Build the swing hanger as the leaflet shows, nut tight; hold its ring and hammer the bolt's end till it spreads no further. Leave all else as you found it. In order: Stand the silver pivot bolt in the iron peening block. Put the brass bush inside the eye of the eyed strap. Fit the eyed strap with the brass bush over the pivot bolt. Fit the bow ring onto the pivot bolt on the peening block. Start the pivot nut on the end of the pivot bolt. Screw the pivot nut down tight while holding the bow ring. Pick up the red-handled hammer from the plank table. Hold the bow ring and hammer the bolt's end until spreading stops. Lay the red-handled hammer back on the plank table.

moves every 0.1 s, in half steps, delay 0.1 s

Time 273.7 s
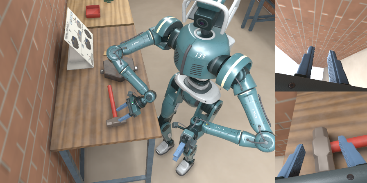C548 R470763444418553482479501598064e467699500 L539735365443500418504600497026e636718377

R508522497e508504483
R514542496e516510469
R515548498e516518473
R512548500
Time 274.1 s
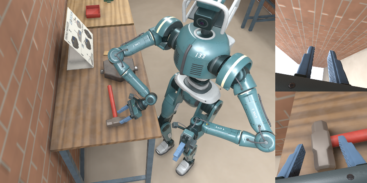C548 R471768444417553482479501598064e469700497 L539735365443500418504600497026e636717377

R504544500
R502536499
R500520500
hold
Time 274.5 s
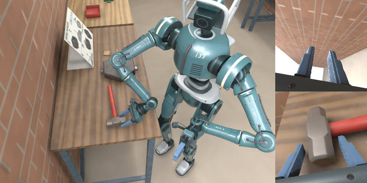C548 R472777443417553482479501598064e471705494 L539735365443500418504600497026e636718377

R500500500
R500500500500500500460
R500500500500500500460
R500500500500500500460
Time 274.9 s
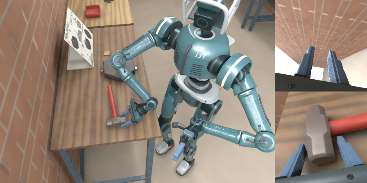C548 R472778444417553482479501598054e472706494 L539735365443500418504600497026e636718377

R500500500500500500460
R500500500500500500460
R500500500500500500490
R500500500500500500490
R500500500500500500490
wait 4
R497488499
R493476500501500497500
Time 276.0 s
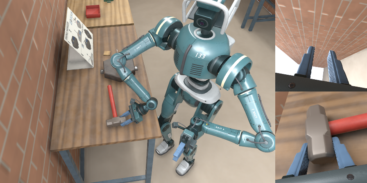C548 R472778444418553482479501598042e472706494 L539735365443500418504600497026e636718377

R489466497503500489500
R488466496505500478500
R486460497509500469500
R483462496508500464500
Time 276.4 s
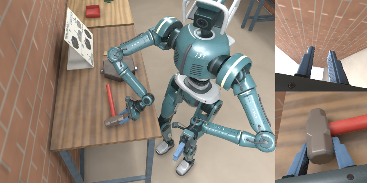C548 R470772443427566484479501598042e468700499 L539735365443500418504600497026e636718377

R481464496509500461500
R481468496509500461500
R476468496509500461500e488462533
R475470494510500459500
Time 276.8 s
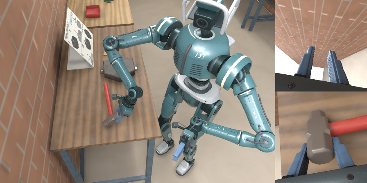C548 R466766442452587489479500598042e462691510 L539735365443500418504600497026e636718377

R472472494510502459500
R471476495510500459500
R469480496510500459500
R469484496511500460500
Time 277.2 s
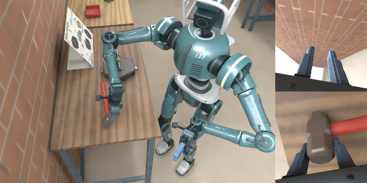C548 R460761441485599496479501598042e461686515 L539735365443500418504600497026e636718377

R472488496511500460500
R472490496509500461500
R472494496508500464500
R472496496509500466500
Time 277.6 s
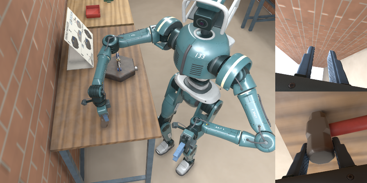C548 R454759439518598502479501598042e462689511 L539735365443500418504600497026e636718377

R475498497509500469500
R479498497507500474500
R488504500505500485500
hold
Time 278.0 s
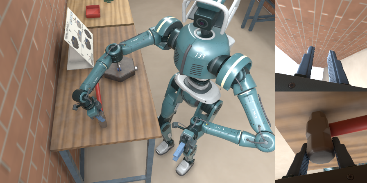C548 R449759438540591508478501598042e467694497 L539735365443500418504600497026e636718377

hold
hold
R498510501501502502520
hold
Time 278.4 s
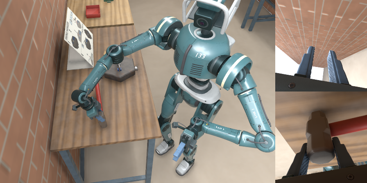C548 R449759438540591508478501598042e468695495 L539735365443500418504600497026e636718377

hold
R498502501500500500500
hold
hold
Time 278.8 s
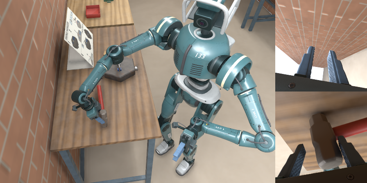C548 R449760438540591508479501598062e468695495 L539735365443500418504600497026e636718377

R498496501
R498474501
R500450500498498501500
R499446503492488503500
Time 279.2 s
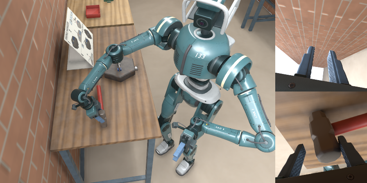C548 R449756438540591508479501598062e468694496 L539735365443500418504600497026e636718377

R497458507484472505500
R495476508473448510500
R496490505462430514500
R495496508461420517500
